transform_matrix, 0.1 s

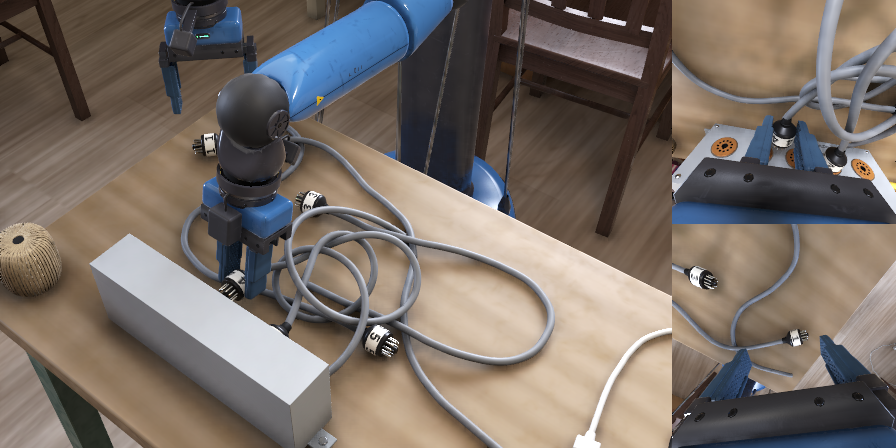R 450 -62 103, 7 7 -100, 59 -81 -1, 94. L 653 132 51, 21 -3 -98, 9 100 -1, 31. Camera 1128 595 804, -58 -40 -72, -54 84 -3
right matrix: 0.802 0.593 0.071 0.450 0.590 -0.805 0.066 -0.062 0.096 -0.011 -0.995 0.103; gripper: 0.094
left matrix: -0.972 0.092 0.214 0.653 0.087 0.996 -0.031 0.132 -0.216 -0.011 -0.976 0.051; gripper: 0.031

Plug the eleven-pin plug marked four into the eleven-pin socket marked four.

right matrix: 0.802 0.593 0.072 0.449 0.589 -0.805 0.067 -0.063 0.098 -0.011 -0.995 0.104
left matrix: -0.975 0.080 0.208 0.656 0.075 0.997 -0.031 0.108 -0.210 -0.015 -0.978 0.052; gripper: 0.001
